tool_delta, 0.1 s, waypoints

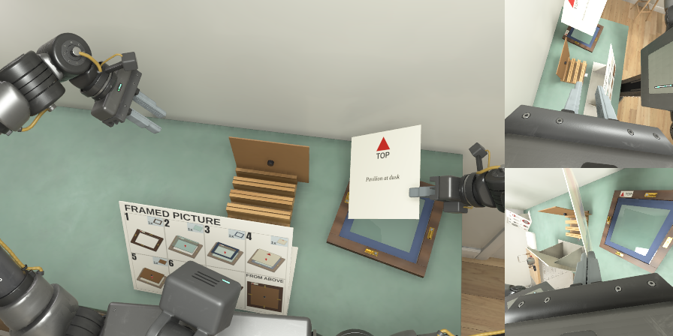R 261 1004 443, -64 71 30, 76 64 13, 0. L -271 790 528, 56 82 -11, -19 0 -98, 26. Camera 1295, -9 88 46, 100 10 0

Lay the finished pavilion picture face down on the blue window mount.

R484532535492499534501 L500500499500500500500
